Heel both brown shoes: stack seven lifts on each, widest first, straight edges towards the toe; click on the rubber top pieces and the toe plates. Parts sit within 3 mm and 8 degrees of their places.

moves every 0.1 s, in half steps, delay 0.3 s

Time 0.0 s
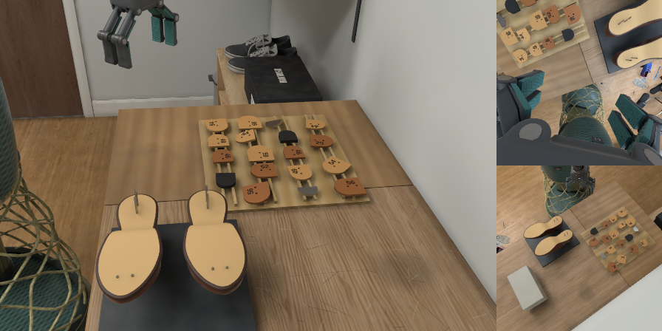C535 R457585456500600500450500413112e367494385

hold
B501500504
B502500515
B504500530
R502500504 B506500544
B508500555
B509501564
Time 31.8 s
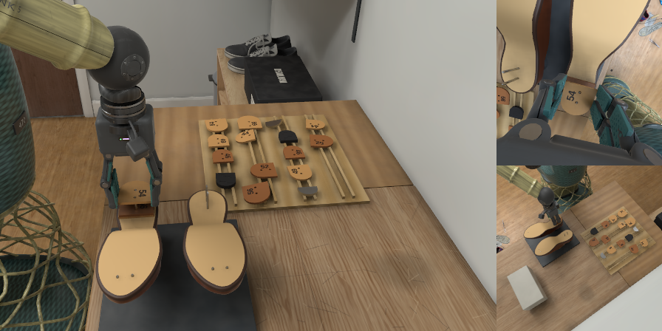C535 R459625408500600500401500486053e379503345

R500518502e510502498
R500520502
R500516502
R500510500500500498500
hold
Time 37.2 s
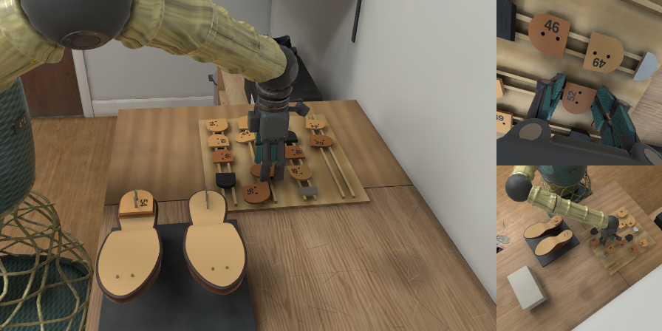C535 R518654470500600500515500401058e457539384

hold
hold
hold
R500492500e500504492
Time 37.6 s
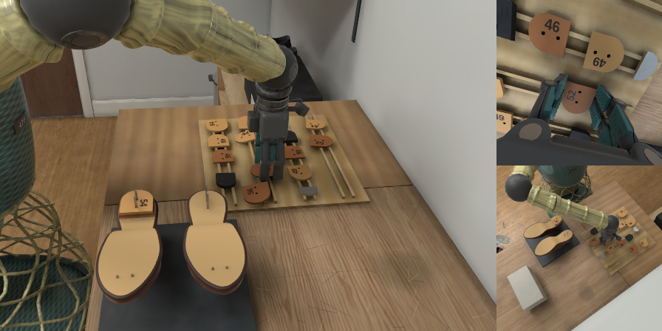C535 R518654470500600500515500401051e457539384

R498480500
R494464492500502500500
R483450483500508500500
R466442466500522500500
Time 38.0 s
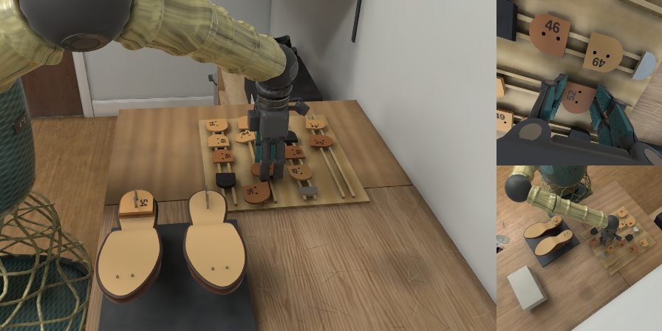C535 R518653470500600500515500401051e457540384

R452440448500534500500e444450449
R443440437500544502500e433448441
R439440433500550502500e423444445
R437440433498552502500e418444448
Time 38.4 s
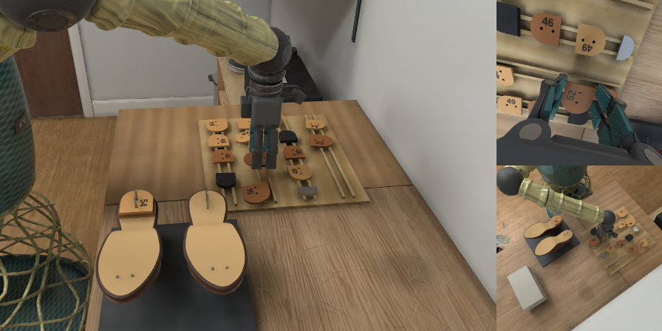C535 R511640463501600500500500400051e447530376

R435440431498552502500e414448448
R435444429500554502500e410452448
R433450427500554502500e406458448
R428464425498552502500e406464450
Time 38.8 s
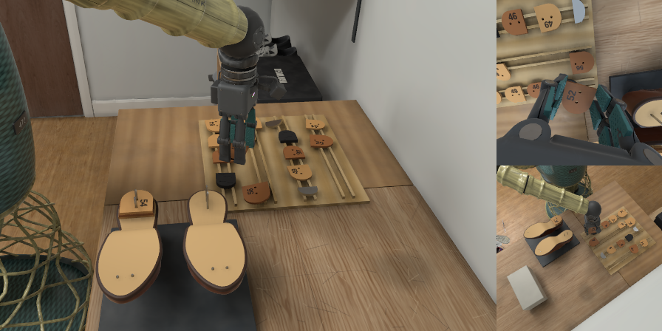C535 R499629450501600500467500406051e433521367

R426480421498552502500e406472452
R428490421498554502500e408478454
R430496425498554502500e410482460
R437500433498552502500e417482470
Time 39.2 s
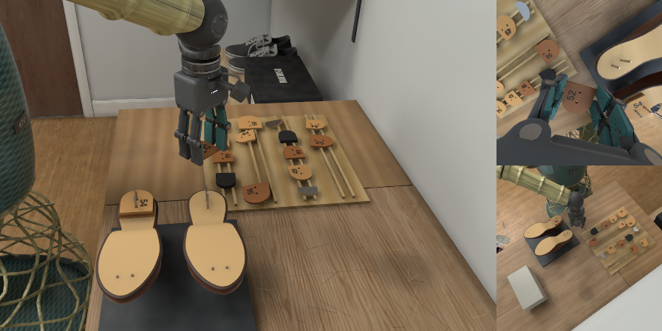C535 R483620434500600501432501426051e412511355

R443500441498552500500e423482480
R454500450498548500500e433482487
R460504458498542500500e446486492
R468508465498528502500
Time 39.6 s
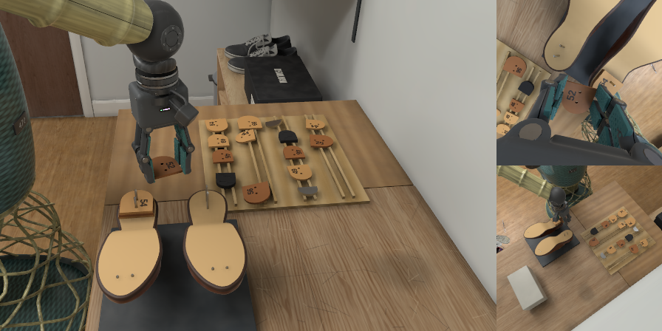C535 R467619417500600501407501464051e388507345

R477508475500516502500
R487510487
R494508494
R498506498498500500500
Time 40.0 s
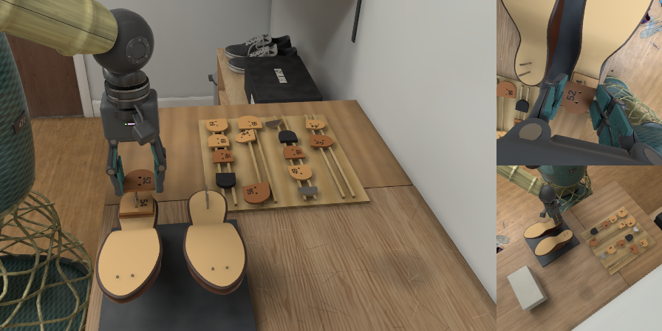C535 R460620410500600500401500484051e379505343

hold
hold
R500498502
hold
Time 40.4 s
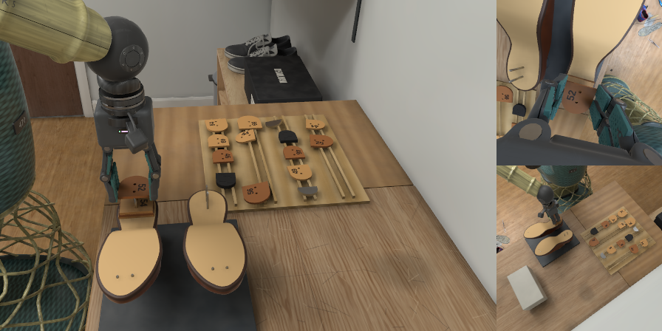C535 R459622408500600500401500486051e378505342

R500502502
R500508500500498500500
R498510500
R498510500
R500508502
R500508502
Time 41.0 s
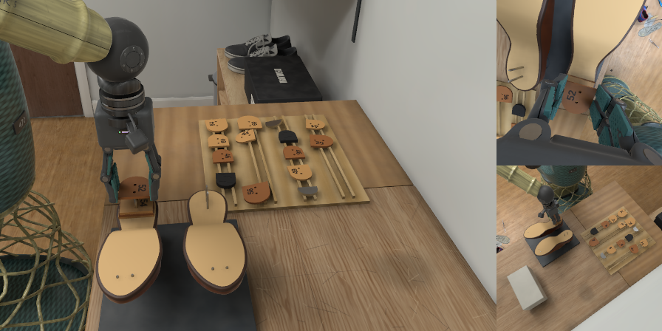C535 R459623408500600500401500486051e378505343

R500506500
R500502500
hold
hold
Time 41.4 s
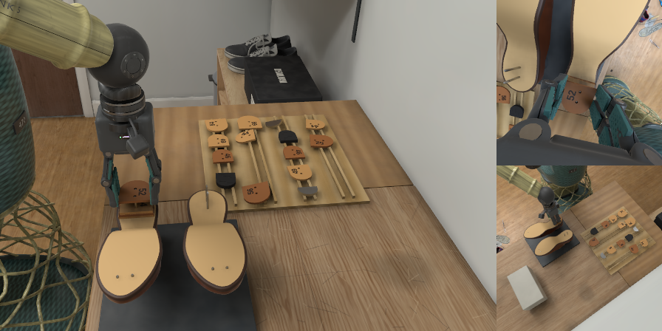C535 R459625408500600500401500485051e379505343

R500504502e504506494
R500508500
R500514500
R498516502
R498512502
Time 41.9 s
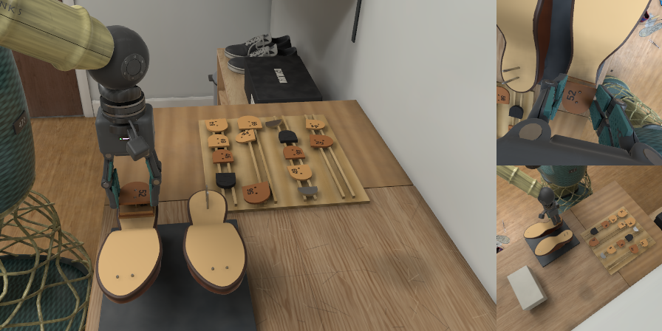C535 R459626408500600500401500485051e380506342

R500508500
hold
hold
hold
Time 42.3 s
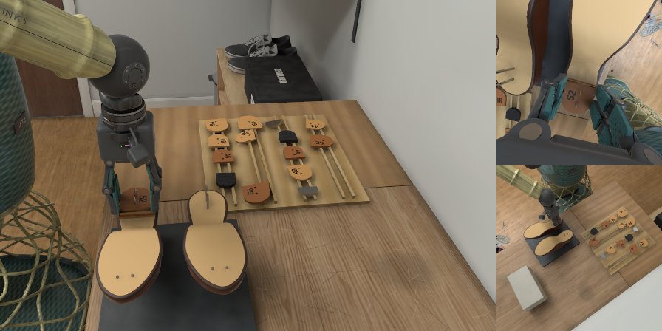C535 R459629408500600500401500486051e382506343

R500498500500500500513
hold
R500500502
hold
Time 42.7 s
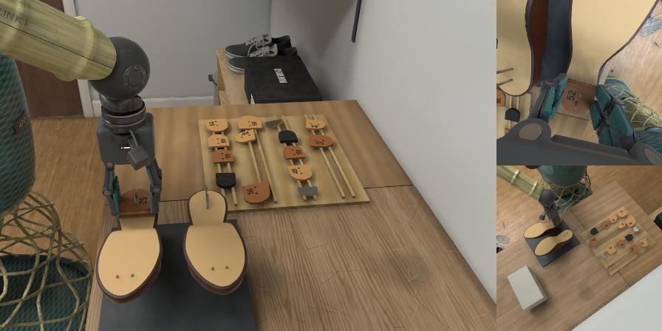C535 R459629408500600500401500485051e382506343

R500496500
R500488500
R500474504500500500496
R503460512e484496499
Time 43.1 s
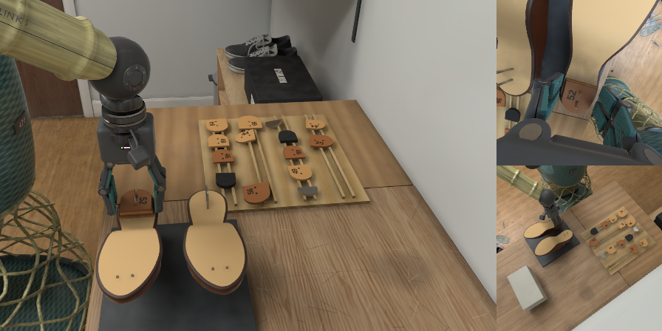C535 R459629408500600500401500485064e382506343

R507460524e494492508
R514470541e515484527
R521482563e536478546
R528494583e555476562
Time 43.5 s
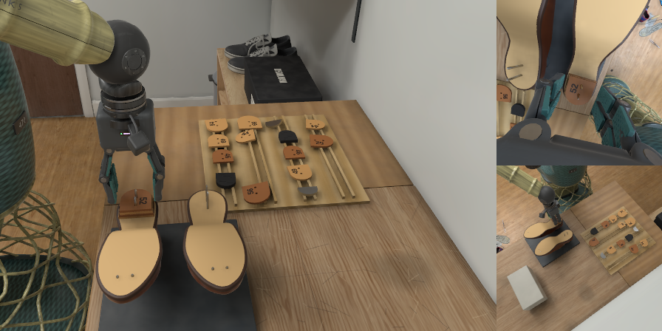C535 R459622410500600500401500485060e379505343

R530506593e569478573
R532516597e574482579
R531526599e576488583
R530534597e578496584
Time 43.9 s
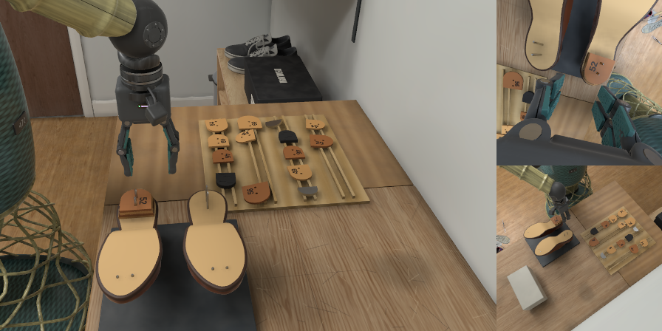C535 R464619425500600500401500486060e387501353

R530540595e576500587
R532542595e574506587
R530542595e570512587
R530542595e566516585
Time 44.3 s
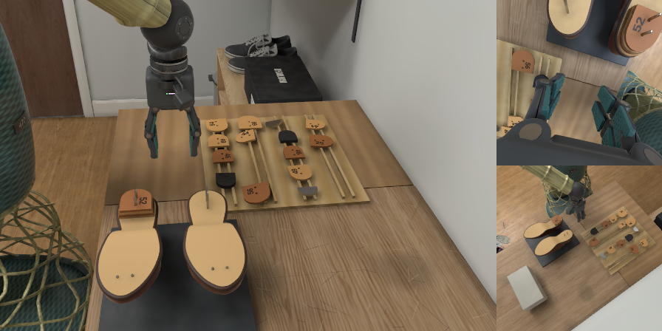C535 R472625446499600499401499485060e404497372

R530542593e562520585
R530540591e558522583
R528538587e552524578
R526534577e543524570
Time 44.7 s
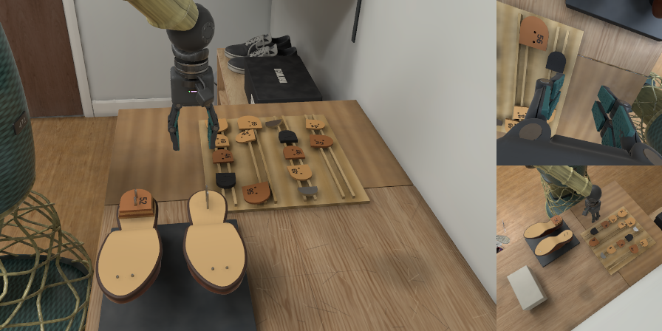C535 R479635467499600499401499486060e420500392

R521530567e537522560
R519526557e530520551
R516522547e522518541
R512516537e517516531
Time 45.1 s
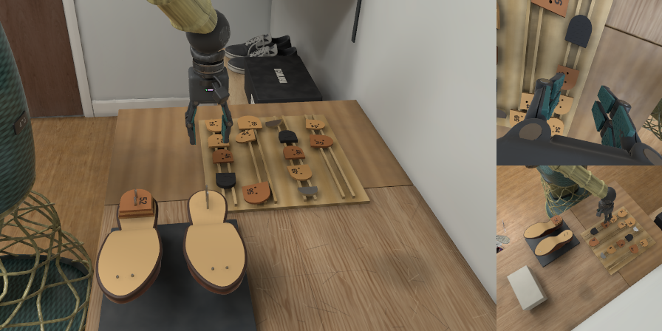C535 R485643485499600499401499485060e432505410

R509510526e511510522
R507506516e507506514
R502504508e504504508
R500502504e500500502
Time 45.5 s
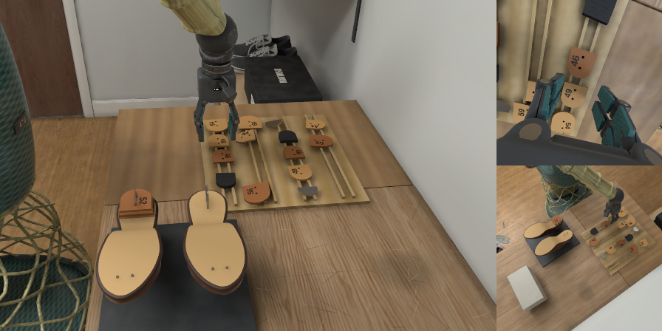C535 R488647494499600500401499485060e438509419

hold
hold
hold
hold
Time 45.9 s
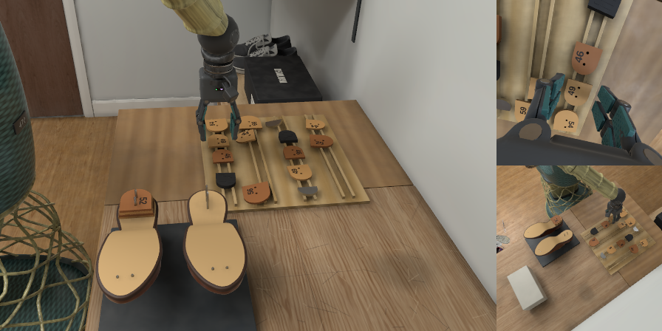C535 R489648496500600500401500485060e439510422

R500508500
R500516502
R500524504
R500524504e512512509
R500520502e510510506
R500514500e506506506
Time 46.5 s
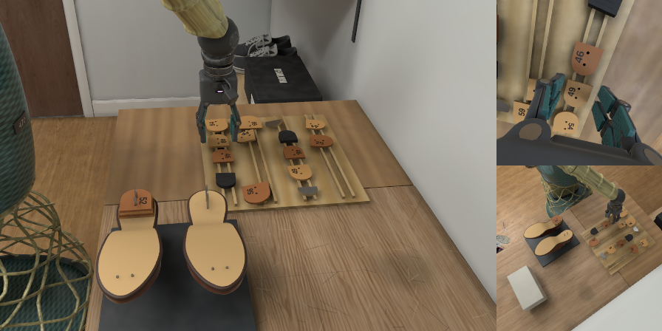C535 R489650496500600500401500485060e440511423

Re502502504
hold
R500500500500502500478
hold
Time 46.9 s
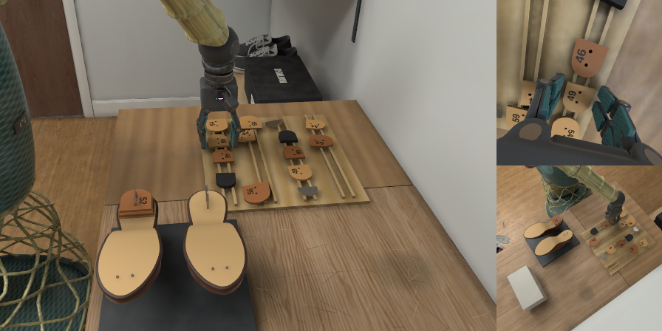C535 R489654497500600500401500486060e442513424

hold
hold
hold
hold
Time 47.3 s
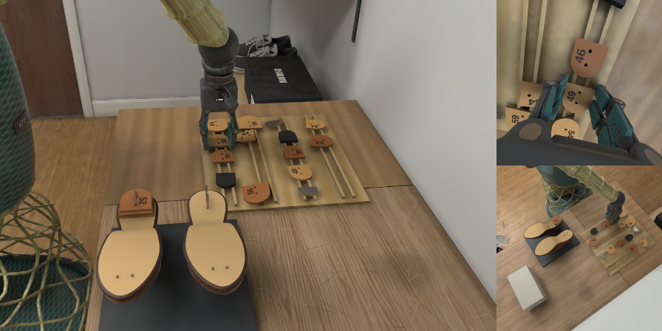C535 R489654497500600500401500486048e442513425

R500490500
R500480498
R496468492
R493460480e478480467
R486454457e472474447
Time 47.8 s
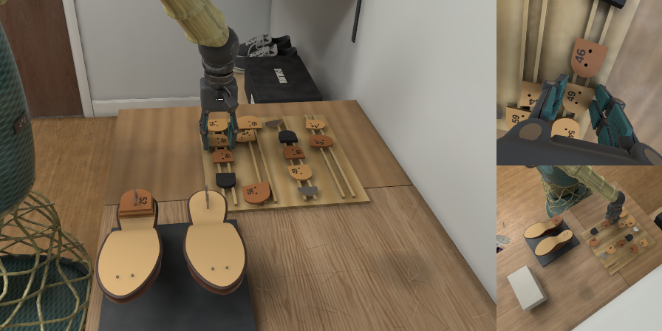C535 R489654497500600500401500486048e441513424

R479456435e465470432
R474458419e456468422
R470460411e450472416
R470460407e446474412
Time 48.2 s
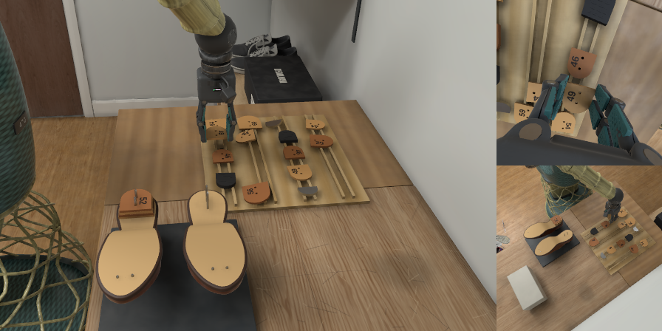C535 R487645491500600500401500486048e436508417

R470460405e444476410
R470458405e440480411
R470458407e434484413
R470460405498498500500e432490413
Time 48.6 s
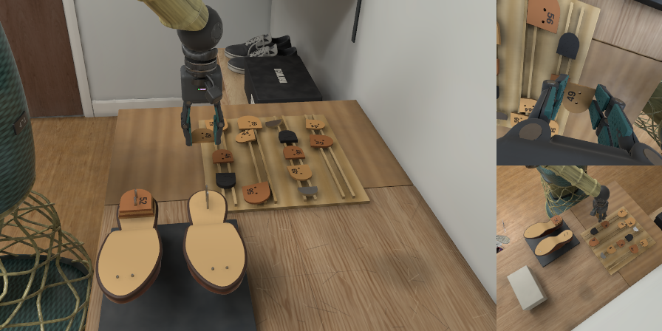C535 R481636473500600501401500486048e425501399

R470460405e430494411
R470462405e426500413
R470466405e426506417
R470474407e428510421
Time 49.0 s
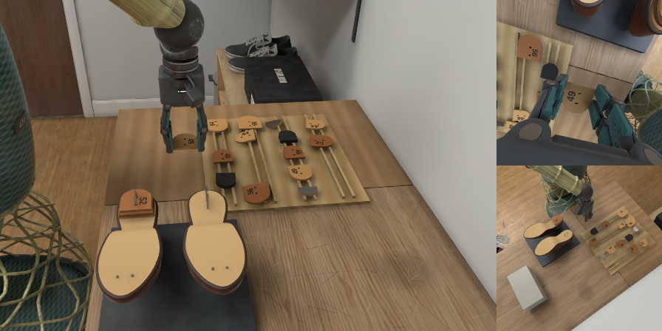C535 R474627452500600501401501486048e410498379

R472484411e435514429
R474492419e443516439
R477498429e449518446
R481500439e458516456
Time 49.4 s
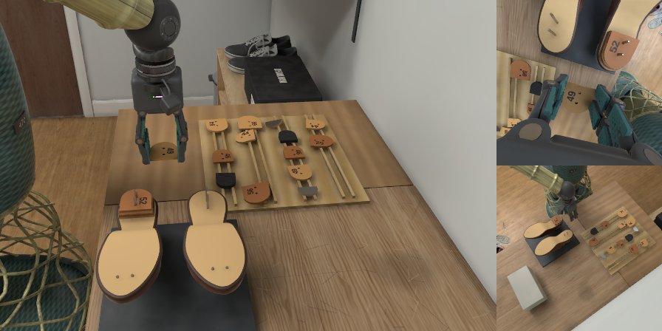C535 R466620431501600501401501485048e393499359

R484504447e466514466
R488506459e475512475
R493510472e485510483
R495510484
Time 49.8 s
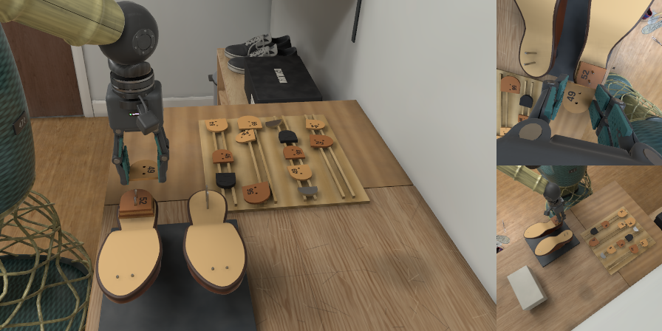C535 R460619414500600501401500485048e380504344

R498508494
R500504498
hold
hold
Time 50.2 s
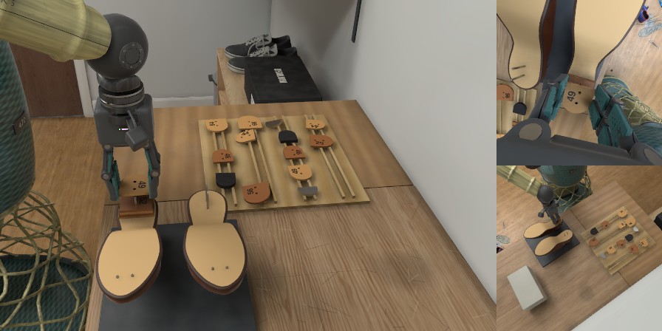C535 R459621408500600500401500485048e377506341

hold
R500504502
R500508502
R500510500
